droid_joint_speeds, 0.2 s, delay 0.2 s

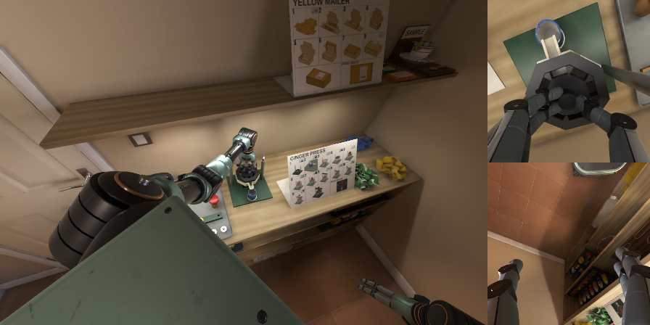R joints -8 10 120 9 -96 -85, 420 -270 1036, 25 0 -97, 0 100 0, 126, tips 0 -75 146, 12 74 147, -12 74 147. L joints 33 21 55 18 -90 -68, 565 429 992, -1 -1 -100, -56 83 0, 16, tips 0 17 145, 12 -16 146, -12 -16 146. Torso joints 945. Base. Head 41 48. Camera 113 53 1705, 50 44 -74, 66 -75 0

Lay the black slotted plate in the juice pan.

[0.00, 0.00, 0.00, 0.00, 0.00, 0.00, 0.00, 0.000, 0.000, 0.000, 0.000, 0.000, 0.000, 0.000, 0.000, 0.000, 0.02, 0.00, -0.09, 0.01, 0.07, -0.01, 0.99, 0.000, 0.000, 0.000, 0.000, 0.000, 0.000, 0.000, 0.000, 0.000, 0.000, 0.000, 0.000, 0.00, 0.00, 0.00]
